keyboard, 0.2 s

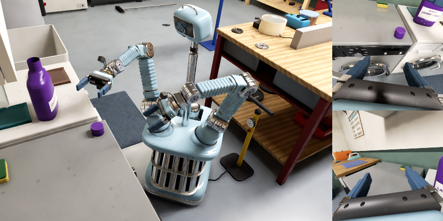R -294 659 925, -34 -2 -94, -94 -6 34, 94. L -33 770 866, -78 59 -21, -26 0 97, 94. Camera 845, 4 63 78, 100 -6 0

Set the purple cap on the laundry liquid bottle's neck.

R> a4 r11 w5 k8 e2 j2 L> a46 f3 s1 e3
